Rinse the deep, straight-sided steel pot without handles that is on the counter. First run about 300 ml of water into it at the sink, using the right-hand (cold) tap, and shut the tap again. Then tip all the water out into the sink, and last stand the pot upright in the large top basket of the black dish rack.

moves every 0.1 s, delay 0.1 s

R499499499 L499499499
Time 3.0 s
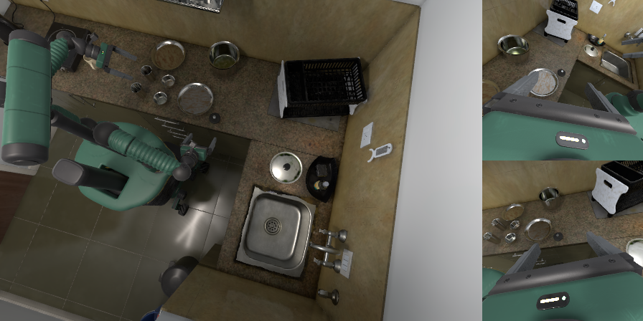C578 R452762334517565574598496480110e372700317 L365748420578562491498489401110e292699350

R499496499 L499496499
R499490500e500491500 L499490500e500491500
R499482500e500482500 L499482500e500482500
R499475499e500478500 L499475499e500478500
R499473499e499479500 L499473499e500479500
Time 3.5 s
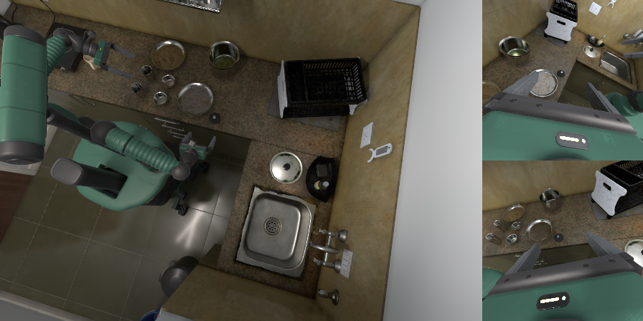C578 R452756334517565574598496480110e372694317 L365741420578562492498489401110e292693350

R499475499e499479500 L499475499e500479500
R499477500e500479500 L499477499e500479500
R499478500e500479500 L499478500e500479500
R499480499e501479500 L499480500e500479500
R499486499e502480500 L499486499e500480500
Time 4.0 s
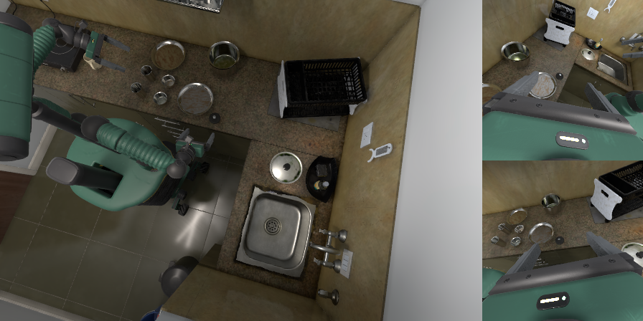C578 R452744334517565574598496480110e372683317 L365729420578562492498489401110e292682350

hold
hold
hold
hold
hold
B500499498
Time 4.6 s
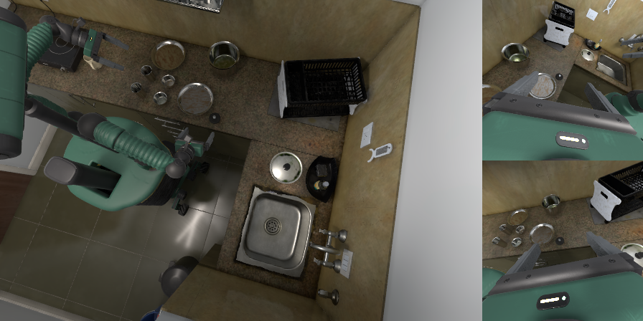C578 R452743334517565574598496480110e372680317 L365728420578562491498489401110e292679350

B502496491
B505489479
B508482466
B510476454
L509499497 B512471444
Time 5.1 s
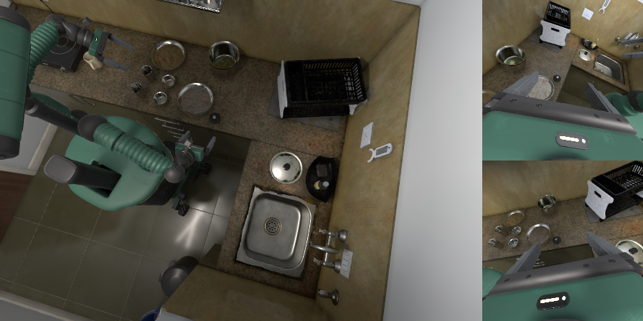C578 R457742325524565572596496472110e380680313 L377727417578561485490489401110e303679354

B513466436
B514463430
B514462427
B514463426
B514464428
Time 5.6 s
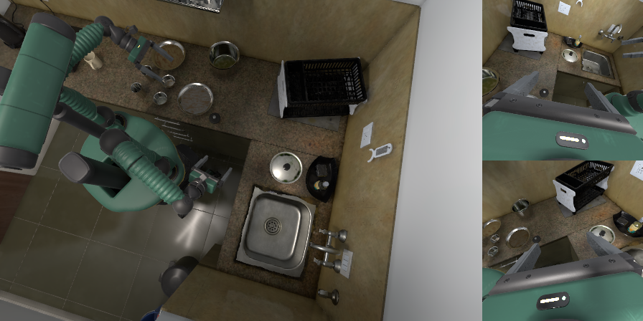C578 R477743288541565564586496449110e398680297 L424728398571562466464489407110e335679357

B513466433
B512469440
B511474449
B509479459
B506485471
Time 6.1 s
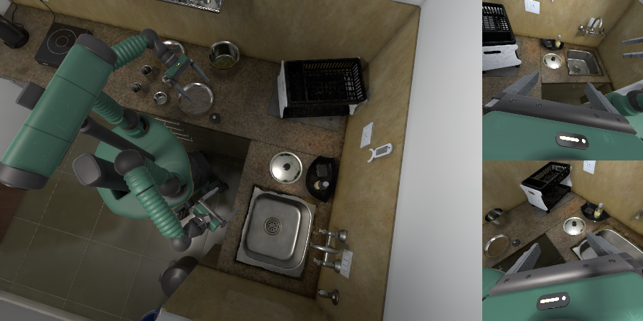C578 R485743255554565554573497431110e407680284 L457728374561562451445489417110e357679355

B503493485
hold
hold
hold
hold
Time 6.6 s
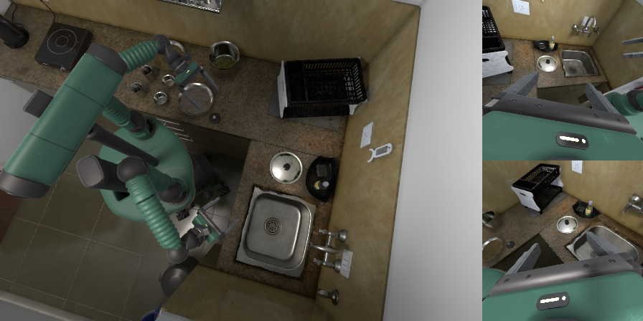C578 R484742248557565550569496427110e409680281 L462727368559562448441489420110e363679353

hold
hold
hold
hold
hold
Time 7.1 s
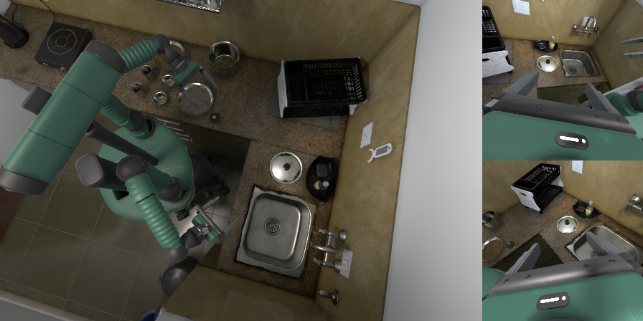C578 R485743247557565551569497427110e410680280 L463727367559562448441489420110e363679353

hold
R503501502500500500497 L499501507501499500500
R510504503500499500500 L500504513502497500494
R520508506500498500493 L502509525503495500500
R529512510500498500485 L503514535504493500493
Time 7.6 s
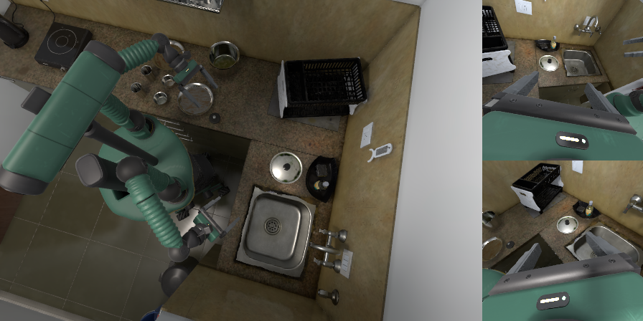C578 R488744248556565551570497428101e411680277 L463729372560563451443491418104e364679354

R536515516501497500500 L504520544505491499500
R540515521501497500494 L503525548506490499495
R539514527500498500500 L502528549506490500500
R536513532500499500494 L501530547506491500496
R532512537500498499500 L499532546506491500500
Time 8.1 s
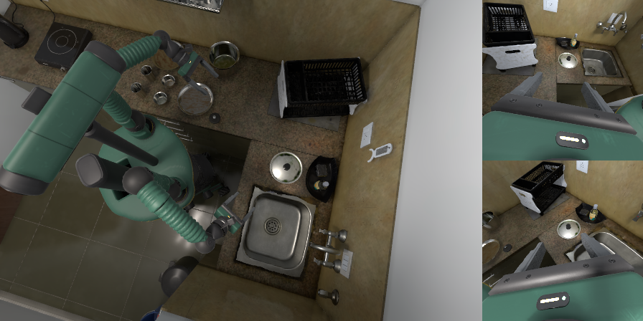C578 R508753259552565555573498432080e418679269 L465742395567566467457499410090e370680361

R528511541500498499494 L498534545506491499496
R522510545500498500500 L498535544506491499500
R518510547500499500495 L498536543506491500496
R514510549500499499500 L497537542505491500500
R510509550501498499495 L496538542505491500496
